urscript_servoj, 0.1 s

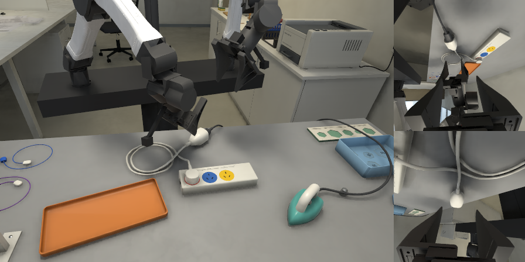R joints 29 43 83 51 48 -89, 407 -14 85, -30 60 -74, -88 -48 -3, 75. L joints 16 6 110 38 54 -46, 396 125 212, 19 -67 -72, 95 31 -3, 75. Camera 988 -211 505, -76 31 -57, 35 93 4
servoj([0.5074, 0.7546, 1.4525, 0.8933, 0.8382, -1.5577]) # right
rq_move(0) # right
servoj([0.2810, 0.1047, 1.9114, 0.6565, 0.9426, -0.8093]) # left
rq_move(0) # left

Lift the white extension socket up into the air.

servoj([0.2947, 0.1195, 1.8948, 0.6679, 0.9368, -0.8620]) # left
